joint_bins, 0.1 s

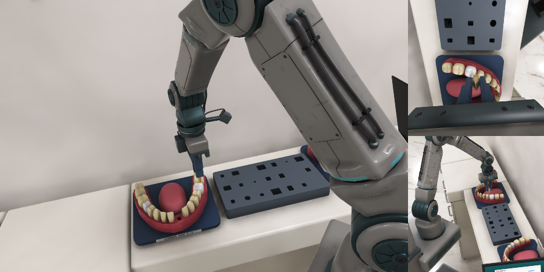R joints -12 29 -31 113 21 43 96, 507 -102 134, 1 0 -100, -79 61 -1, 15. Torso joints 532. Base. Camera 77 379 627, 54 -66 -52, -81 -58 -11

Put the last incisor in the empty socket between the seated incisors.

119 127 130 129 127 128 135 0 128 128 128 128
